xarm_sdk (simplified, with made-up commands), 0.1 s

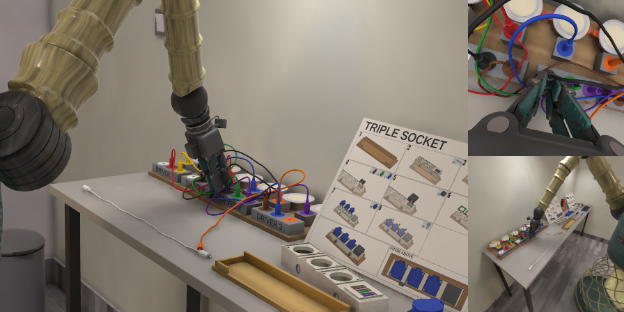R 795 -286 908, 33 -24 -91, -58 -82 1, 12. Camera -927 -932 1422, 92 32 -24, 34 -94 4
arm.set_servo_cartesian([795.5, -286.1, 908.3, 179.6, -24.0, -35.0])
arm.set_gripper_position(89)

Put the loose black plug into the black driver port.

arm.set_servo_cartesian([795.5, -286.5, 900.0, 179.6, -24.0, -35.0])
arm.set_gripper_position(2)
